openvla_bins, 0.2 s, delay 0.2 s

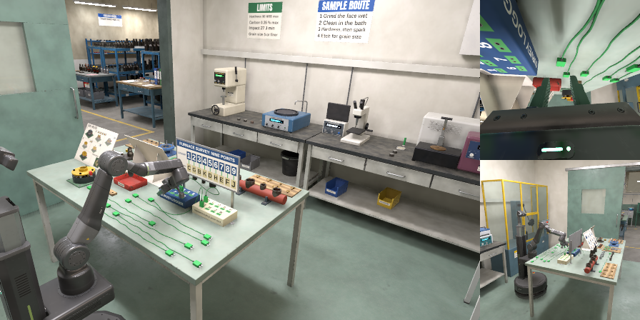R -457 186 1828, -63 43 65, -52 39 -76, 34. Base. Camera 948, 4 -93 -36

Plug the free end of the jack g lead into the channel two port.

117 138 139 127 130 133 79 128 128 128
